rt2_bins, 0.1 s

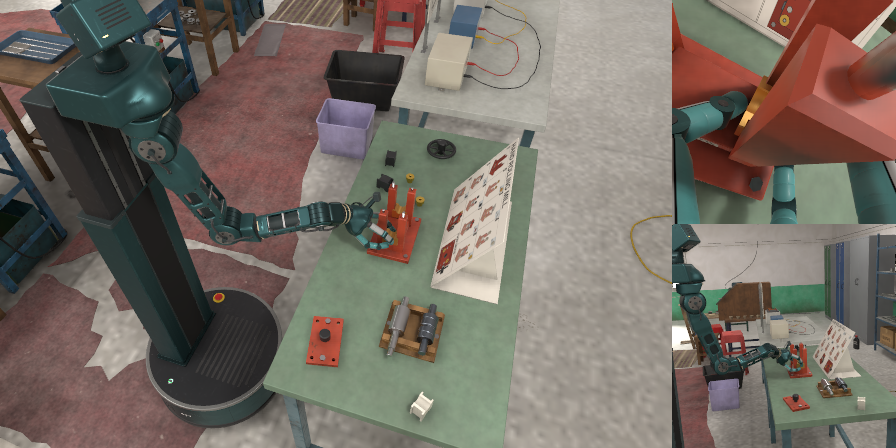R 617 206 64, 81 2 -59, 1 -100 -3, 30, tips 0 -44 152, 12 7 149, -11 6 150. Base. Camera 803 -744 1233, -23 62 -75, 95 32 -2

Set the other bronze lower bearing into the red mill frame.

0 128 128 131 128 129 128 196 128 128 128 131 130 129 126 129 129 128 128 128
